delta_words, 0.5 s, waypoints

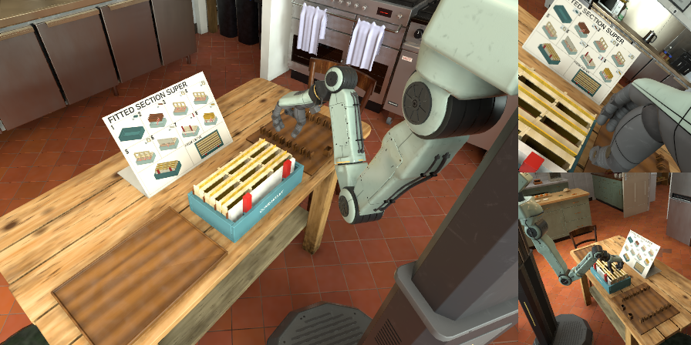R 110 663 905, -7 100 3, -79 -7 61, 36, tips 19 28 149, 30 84 150, 8 84 150, -13 49 79. Base. Camera 871, 2 69 72, 100 -2 0

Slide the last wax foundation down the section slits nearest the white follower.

R right 50 up 6 away 66 tipaway 0 open 1t500500500i500500500m500499500r500500500 B500500500
